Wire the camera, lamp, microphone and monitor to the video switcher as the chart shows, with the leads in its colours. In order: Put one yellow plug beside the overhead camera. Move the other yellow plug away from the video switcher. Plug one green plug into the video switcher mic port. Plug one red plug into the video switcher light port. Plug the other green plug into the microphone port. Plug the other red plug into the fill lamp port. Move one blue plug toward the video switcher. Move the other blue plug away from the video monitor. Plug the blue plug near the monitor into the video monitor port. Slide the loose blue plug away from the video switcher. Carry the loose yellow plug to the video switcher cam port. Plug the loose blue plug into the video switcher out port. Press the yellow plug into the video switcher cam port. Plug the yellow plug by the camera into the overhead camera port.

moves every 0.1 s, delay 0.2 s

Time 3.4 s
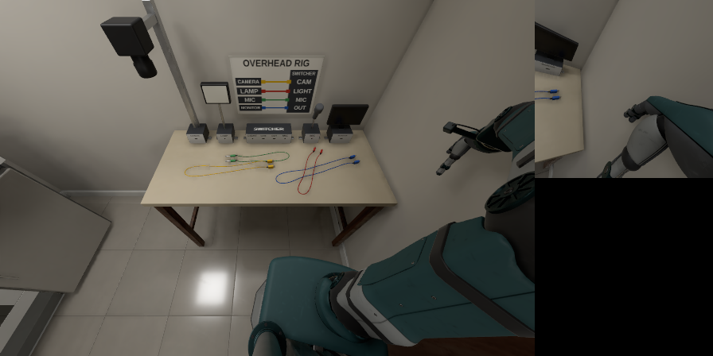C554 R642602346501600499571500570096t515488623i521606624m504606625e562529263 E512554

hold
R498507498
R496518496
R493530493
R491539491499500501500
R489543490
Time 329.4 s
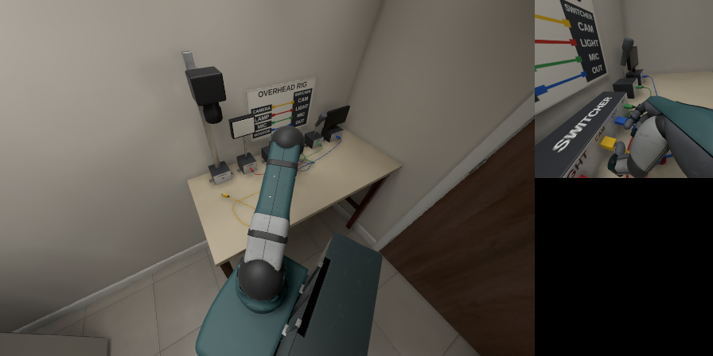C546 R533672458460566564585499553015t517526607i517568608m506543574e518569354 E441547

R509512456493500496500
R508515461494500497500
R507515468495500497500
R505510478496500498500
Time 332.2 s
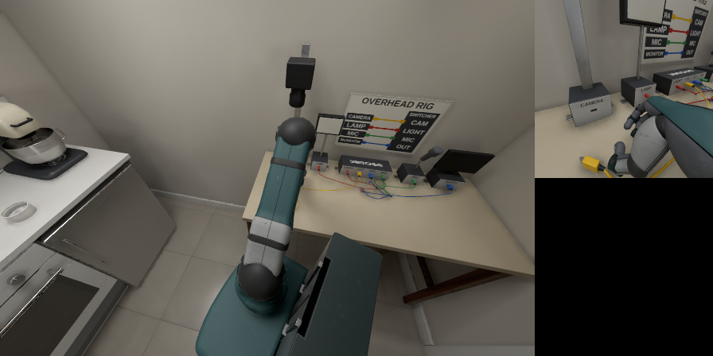C546 R539679431466577555585500553015t517526607i517568608m506543574e521562348 E441547

R500500500 B497500512
R501500500
hold
hold
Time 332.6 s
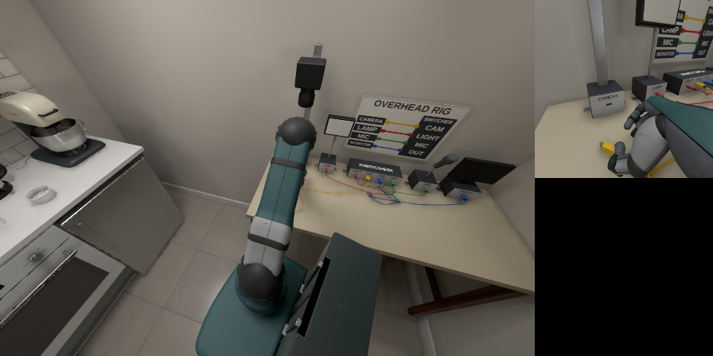C546 R539679431466577555585500553015t517526607i517568608m506543574e522562348 E441547

hold
R497505505t501505500i501495500
R494511510501499501500
R493512511i501495500
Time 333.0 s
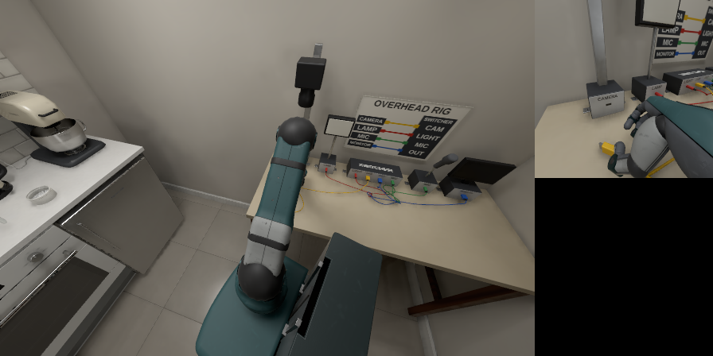C546 R539680432466577555585500553014t517527607i517567608m506543574e522563349 E441547

R495510508501499501500i500495500
R497508505t500501500i500496500
R498507503t500502500i500497500
R499505502t500503500
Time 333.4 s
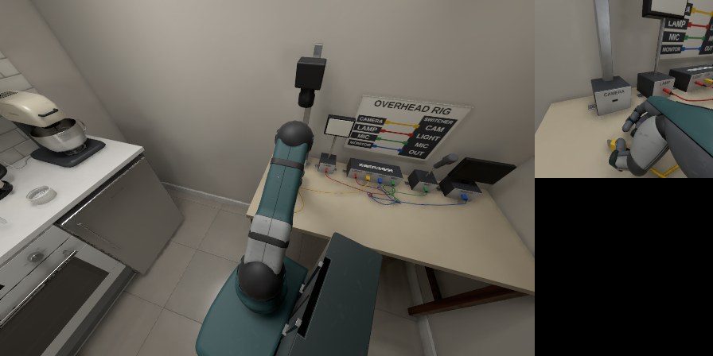C546 R536684435465576555584500554006t518531607i518561608m506543574e521567352 E441547

R500503501t500500499
Rt500502498i501496498m500500499
R500501500t500502500i500499500m500501500
R500502500t500503499i500497499m500500499
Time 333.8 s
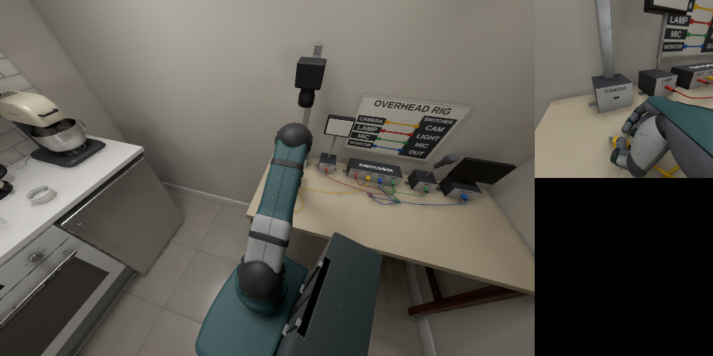C546 R536686436464576555584500554003t518533606i518559608m506543574e521569353 E441547

R500502500t500501501i500501501m500500501
R499502500499501501500
R498501499498502503500
R498501499498502504500
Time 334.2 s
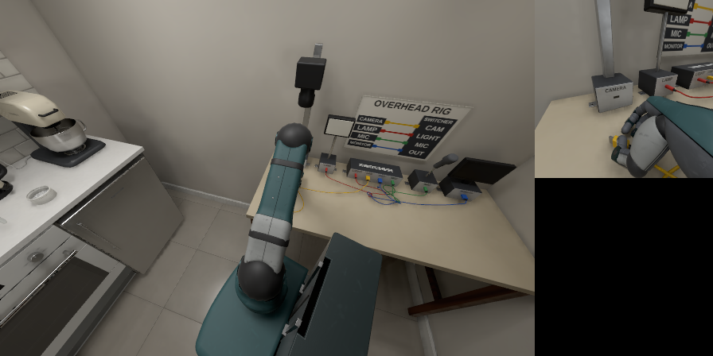C546 R536686436464575555585501553000t518536606i519558608m506543574e521569353 E441547

R498501499497502504500t499499501
R498502499497503505500
R498502499496504507500t499498502
R498502498496505507500
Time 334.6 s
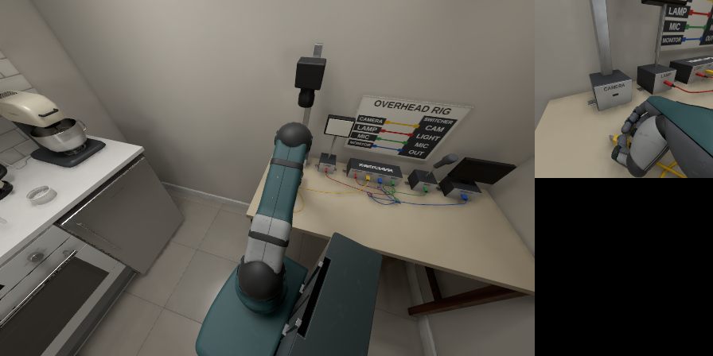C546 R535687435461575553586510549000t518537605i519558608m506543574e521568353 E441547

R497503498496505507500t499497502
R497503499496506508500t498497502
R498503500496506508500
R498503500497506507500
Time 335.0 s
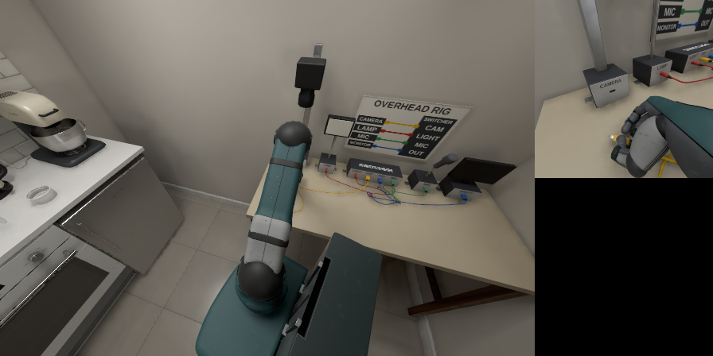C546 R534687435457573552588523541003t518533607i519558608m506543574e520567352 E441547

R498502499497506507500t499500500
R497500497498505506500t500501499
R496501497498504505500t501502499i499501500
R497501498t501502499
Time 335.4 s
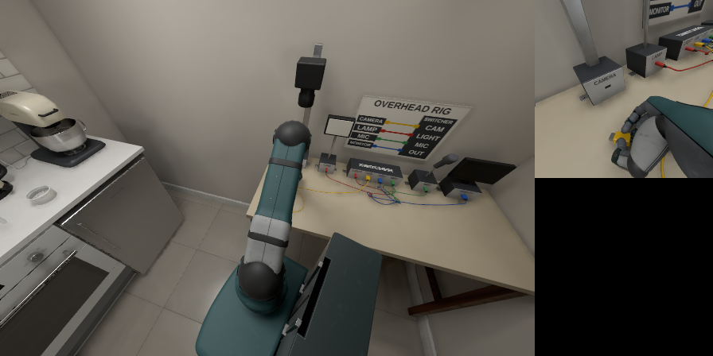C546 R533688434454572553589532533003t516533608i519558608m506543574e520566352 E441547

R498501499
hold
hold
Rt501501499
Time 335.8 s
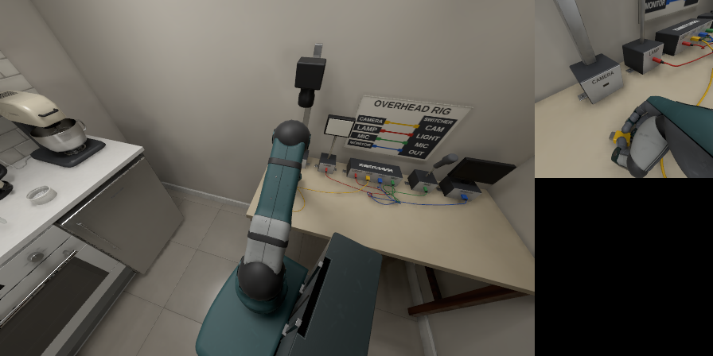C546 R532688434454571553589534531002t517534607i518559607m506543574e519566352 E441547

hold
hold
hold
R499502500i500498501
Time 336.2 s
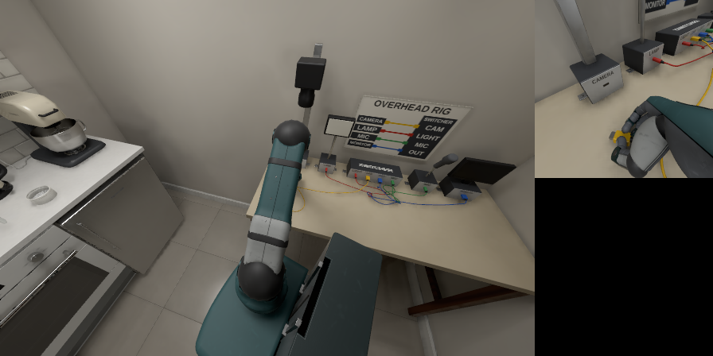C546 R532688434454571553589534531002t518535606i518559607m506543574e519566352 E441547

Rt500499500i501496501
Ri501495500
Ri501495500
Ri500495500
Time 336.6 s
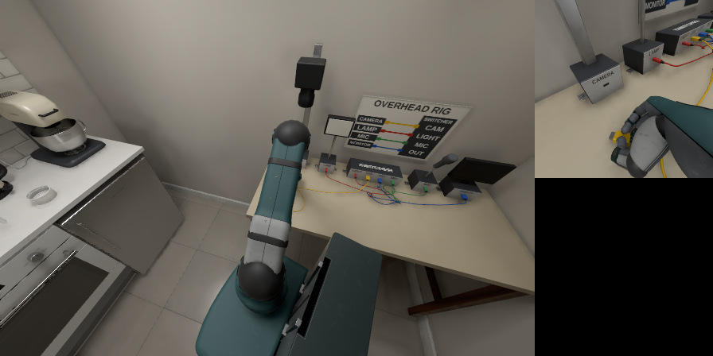C546 R532688434454571553589534531001t518533607i519556608m506543574e519566352 E441547

Rt500506497i500497498m500500499
Rt501514493i501492494m500500497
Rt502520488i503487489
Rt502516491i501489492m500500497
